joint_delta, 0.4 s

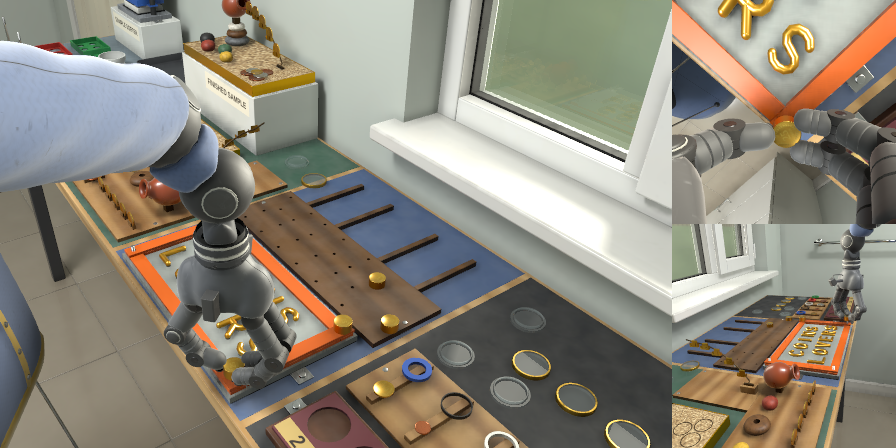R joints 148 30 -123 134 -56 35 -153, 514 -103 29, 0 0 -100, 96 -28 0, 14, tips 0 -19 157, 15 18 160, -15 17 160. Torso joints 337. Base. Camera 596 -680 623, 6 83 -55, 100 -6 2

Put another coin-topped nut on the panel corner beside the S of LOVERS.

R499499493504507493504486t500508497i500490495m500491495
